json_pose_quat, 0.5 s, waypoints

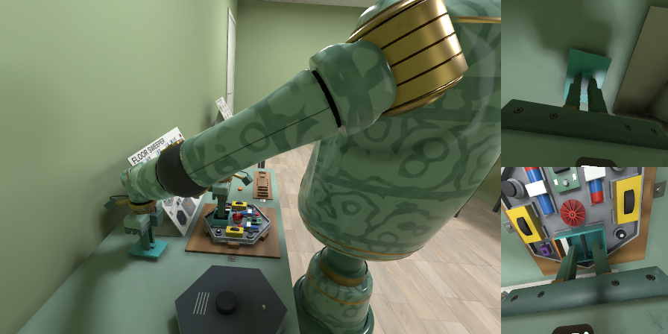R 401 -18 71, 1 -1 -100, -35 94 -1, 26. L 535 179 31, 1 0 -100, 24 -97 0, 13. Base. Camera 81 569 512, 33 -86 -38, -92 -38 6
{"right": {"position": [0.401, -0.018, 0.071], "rotation": [0.006, -0.178, 0.984, -0.005], "gripper": 0.026}, "left": {"position": [0.535, 0.179, 0.031], "rotation": [0.001, -0.993, -0.121, -0.003], "gripper": 0.013}, "base": [0.000, 0.000, 0.000]}

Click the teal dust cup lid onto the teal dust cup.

{"right": {"position": [0.425, -0.128, 0.083], "rotation": [0.003, -0.177, 0.984, -0.003]}, "left": {"position": [0.490, 0.196, 0.109], "rotation": [0.002, -0.997, -0.081, -0.003], "gripper": 0.000}}
